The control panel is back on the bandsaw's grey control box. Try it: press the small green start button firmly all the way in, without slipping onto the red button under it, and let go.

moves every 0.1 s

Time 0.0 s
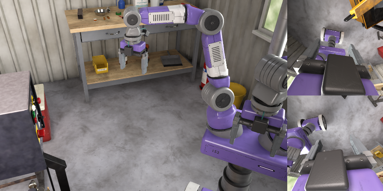C534 R486639506500600500410500545094e561586508 L571632384500600500410500545094e634593420

R500500500500500500460
R496500497498502502460
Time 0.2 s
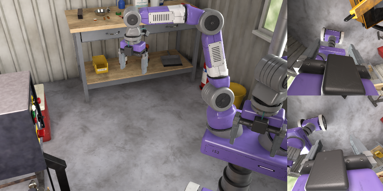C534 R486639505499600500411500545094e561586508 L571632384500600500410500545094e634593420

R489499492496504505460
R478499484493507508500
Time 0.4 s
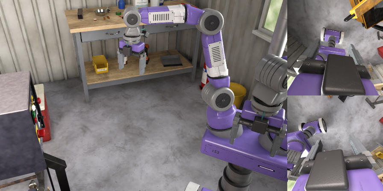C534 R484639504496600497412498547092e560586508 L571632384500600500410500545094e634593420

R465498475490509511460
R456499469489510512460
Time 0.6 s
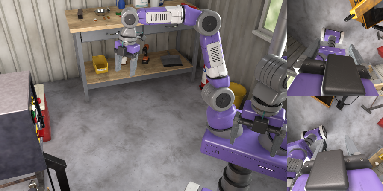C534 R474638497486598489417494555056e558586507 L571632384500600500410500545094e634593420

R454499468489510513460
R454499468489510513460
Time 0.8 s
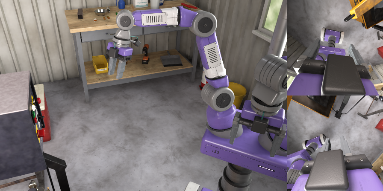C534 R465638491476596483421491561027e554587506 L571632384500600500410500545094e634593420

R454499469489510513466
R453501469489511513500
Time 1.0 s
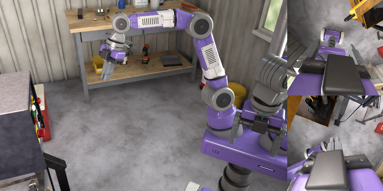C534 R455638484466592478427490568000e550588505 L571632384500600500410500545094e634593420

R453503470489511513500
R453504471489510513500
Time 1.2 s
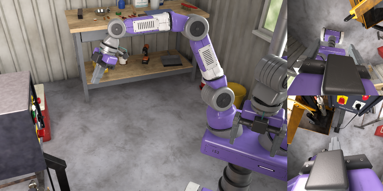C534 R445639478457586474434489574000e546590503 L571632384500600500410500545094e634593420

R453505472489510513500
R453507473489511513500
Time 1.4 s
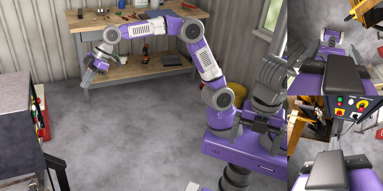C534 R435640472447580471440490580000e541592502 L571632384500600500410500545094e634593420

R453510474489511513500
R454513475489510513500
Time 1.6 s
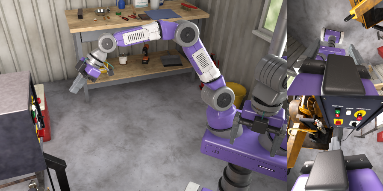C534 R425642467438572469448491585000e536594499 L571632384500600500410500545094e634593420

R455515477489510513500
R458517481489511513500
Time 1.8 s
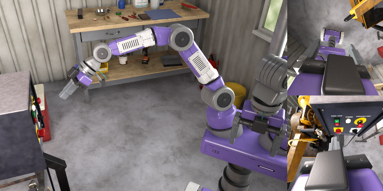C534 R416646462430564469455494589000e531597497 L571632384500600500410500545094e634593420

R463518485489511514500
R473515489490509512500
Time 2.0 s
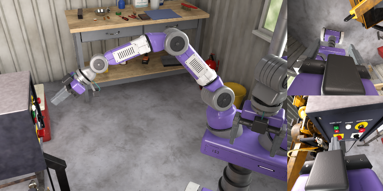C534 R410649460423556469461496592000e526601494 L571632384500600500410500545094e634593420

R483510494493507509500
R491505498496504506500
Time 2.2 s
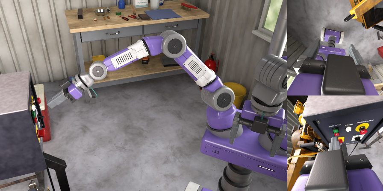C534 R405651458417548471467499594000e524603493 L571632384500600500410500545094e634593420

R497502500498502503500
R499501501
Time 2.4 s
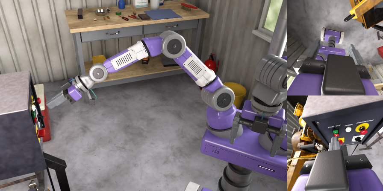C534 R405652458417547471467500595000e523603493 L571632384500600500410500545094e634593420

hold
hold
R497504499
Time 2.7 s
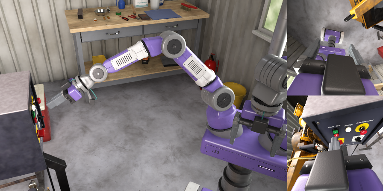C534 R405652458416547471468500595000e523603493 L571632384500600500410500545094e634593420

R492511498
R487518497
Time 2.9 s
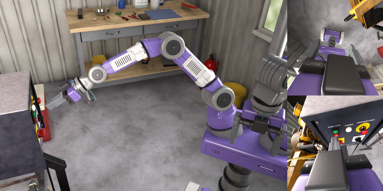C534 R404653458416547471468500595000e522605493 L572632384500600500410500545094e634593420

R484520496
R482517495
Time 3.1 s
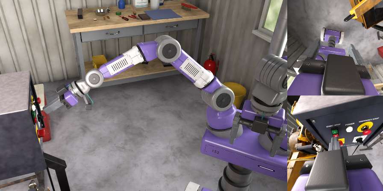C534 R400658457417547471468500595000e518608492 L571632384500600500410500545094e634593420

R483512495
R485506495
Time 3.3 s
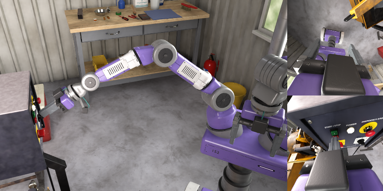C534 R396661456417547471467500595000e515612491 L571632384500600500410500545094e634593420

R488502496
R491500496
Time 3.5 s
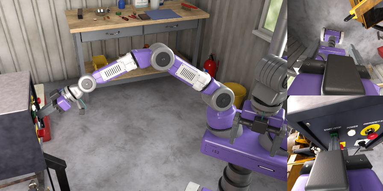C534 R393661455417547471468500595000e513615489 L571632384500600500410500545094e634593420

R492500497
R492499497
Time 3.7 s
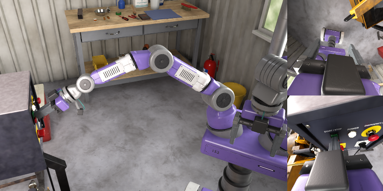C534 R392661454416547471468500595000e512617488 L571632384500600500410500545094e634593420

R493500498
R492500497
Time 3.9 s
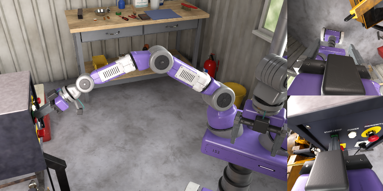C534 R392661454417547471467500595000e511617488 L572632384500600500410500545094e634593420

hold
hold
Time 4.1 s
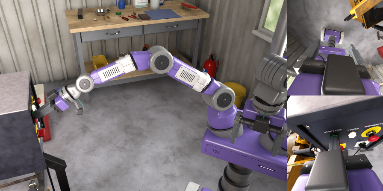C534 R392661454417547471467500595000e511617488 L572632384500600500410500545094e634593420

hold
R499502500
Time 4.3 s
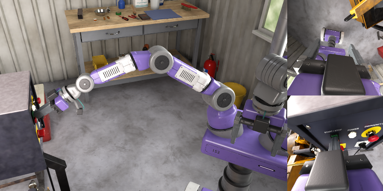C534 R392661454417547471467500595000e511617488 L572632384500600500410500545094e634593420

R508501503500500500540
R521500508500500500540
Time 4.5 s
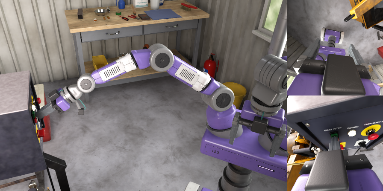C534 R394661455417547471467500595000e513615489 L571633384500600500410500545094e634593420

R532496511500500500540
R539492514500500500540
